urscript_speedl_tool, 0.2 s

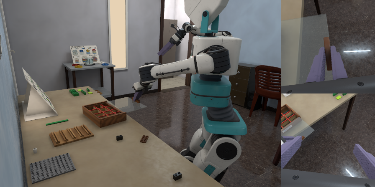R 154 176 1535, -67 73 11, 27 11 96, 128. L -28 477 1374, -33 81 48, 80 -2 59, 13. Base. Camera 553, 0 30 95, 100 -1 0

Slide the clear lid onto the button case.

speedl(in_tool([0.000, 0.000, 0.000, 0.00, 0.00, 0.00]), a=5) # right
rq_move(0) # right
speedl(in_tool([-0.008, -0.014, 0.021, -0.02, -0.04, -0.02]), a=5) # left
rq_move(255) # left
set_base([0.000, 0.000, 0.00])
